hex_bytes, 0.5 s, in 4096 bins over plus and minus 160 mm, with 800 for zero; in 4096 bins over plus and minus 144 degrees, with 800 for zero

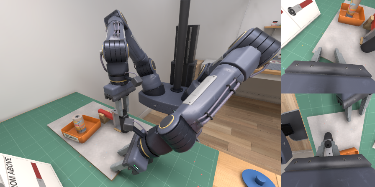R -79 284 415, 0 100 0, -61 0 -79, 22. L -86 372 270, -73 66 18, 24 0 97, 44. Base. Camera 396, -2 45 89, 100 4 0

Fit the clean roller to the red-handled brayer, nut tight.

7FF7FE7FD801800712B298008008008008008009A0800800800
